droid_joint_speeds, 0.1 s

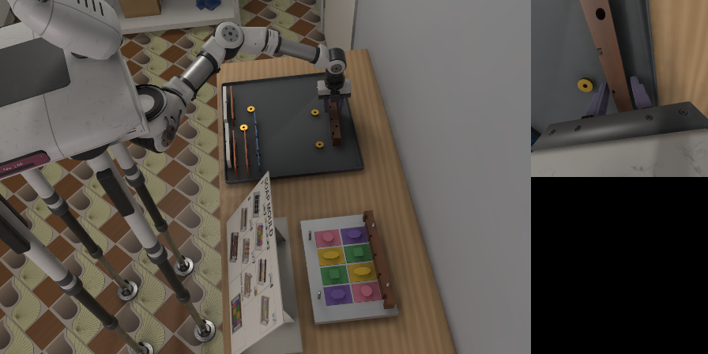R joints -41 99 120 68 69 65 -89, 859 122 42, 1 0 -100, 93 -36 1, 39. Torso joints 684. Base. Camera 279 -918 1336, 16 55 -82, 93 -37 -7

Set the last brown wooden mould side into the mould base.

[0.00, 0.00, 0.00, 0.00, 0.00, 0.00, 0.00, 0.84, 0.000, 0.000, 0.000, 0.00]
